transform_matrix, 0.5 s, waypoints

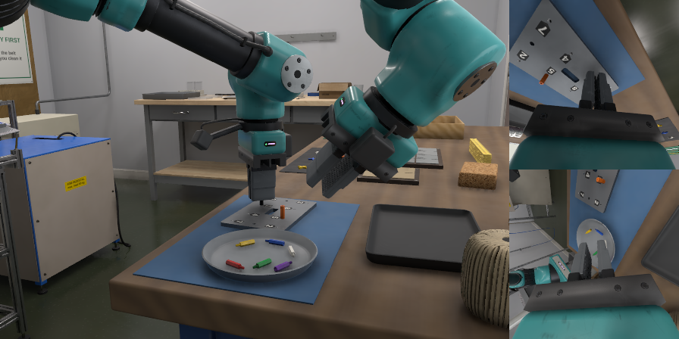R 708 -92 95, -13 67 -73, 57 -55 -61, 14. L 803 76 29, 0 0 -100, 59 81 0, 5. Camera 249 -349 224, 77 60 -22, 62 -79 -2
right matrix: 0.810 0.572 -0.127 0.708 0.494 -0.551 0.672 -0.092 0.315 -0.607 -0.730 0.095; gripper: 0.014
left matrix: -0.809 0.588 -0.005 0.803 0.588 0.809 0.002 0.076 0.005 -0.001 -1.000 0.029; gripper: 0.005

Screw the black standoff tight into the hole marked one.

left matrix: -0.461 0.887 -0.003 0.803 0.887 0.461 0.004 0.076 0.005 -0.001 -1.000 0.028; gripper: 0.004
